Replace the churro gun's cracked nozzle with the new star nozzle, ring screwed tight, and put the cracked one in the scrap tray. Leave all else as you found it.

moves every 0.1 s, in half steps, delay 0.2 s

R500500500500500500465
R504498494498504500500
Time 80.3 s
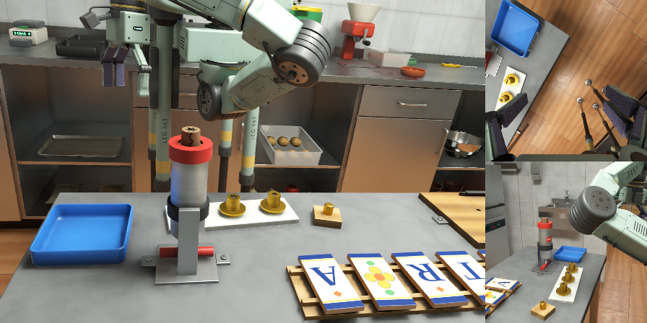C524 R449551438499599489437508577120e532524431

R509496483498512498500
R518490469496524496500
R523486454492536497500e520510505
R532482440488544495500e538492525
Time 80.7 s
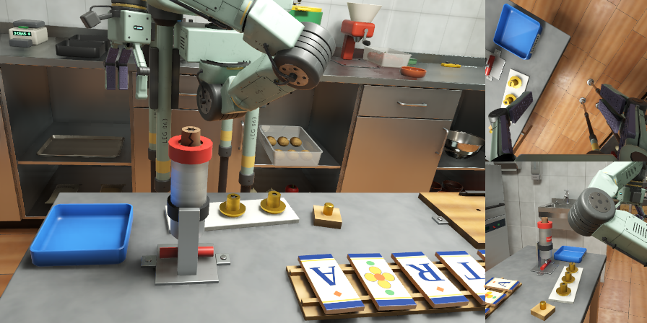C524 R451550435499599487445510583100e533526430

R537480431485550491500e540490529
R541478425485556489500e538496527
R541476423485558487500e536494530
R541476423485558487500e530498524
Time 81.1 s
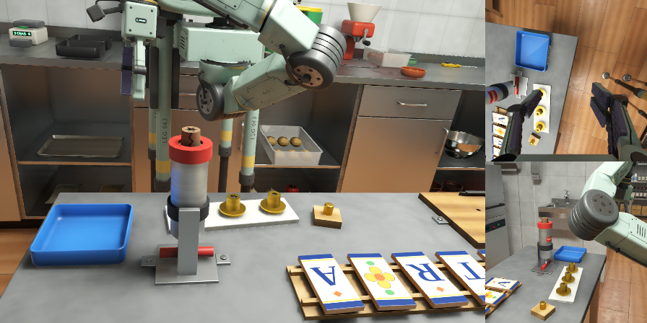C524 R459546421498598479479520596085e541526435

R539476425485558485500e528498522
R539478425485556485500e521500517
R541476423485556483500e514510505
R541476423489556483500e513504507
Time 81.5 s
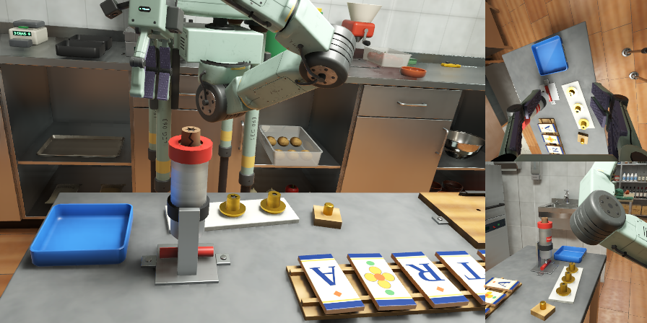C524 R468540404496595470523530593085e547526440

R539476423491556481500e509496509
R541474423495558480500
R541474425499556482500
R539476427505556484500
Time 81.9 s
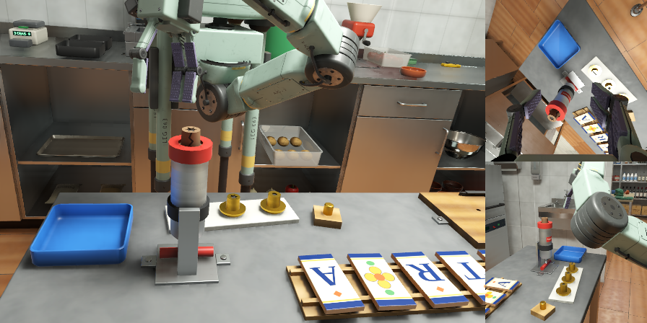C524 R477535387495594466562529572085e549527440

R533476433511552485500
R526480448515542489500
R519484461520532493500e459472491
R512490475518522497500e466462502
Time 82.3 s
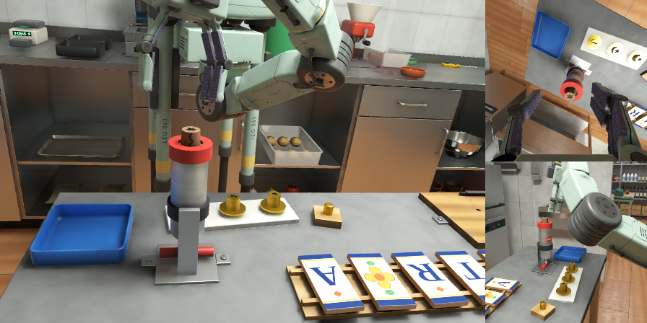C524 R485530372493597478588516544085e542526435

R507492485512514497500e474466508
R504496494506506500500e486480505
R500498498502502500500
hold
